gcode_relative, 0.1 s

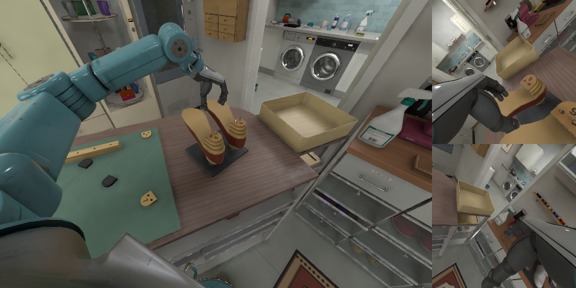R 420 -379 403, 0 0 -100, 100 0 0, 96, tips 15 -12 123, 21 106 124, 4 106 125. L 569 265 225, 1 1 -100, -90 43 0, 53, tips 15 -13 125, 24 -81 126, 6 -81 126. Base. Head 27 45. Camera 133 37 511, 64 32 -70, 45 -89 0

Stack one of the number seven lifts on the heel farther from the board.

T2 G91 G1 X-6.7 Y26.3 Z-0.9 A-0.1 B0.2 C-1.0 S53.2
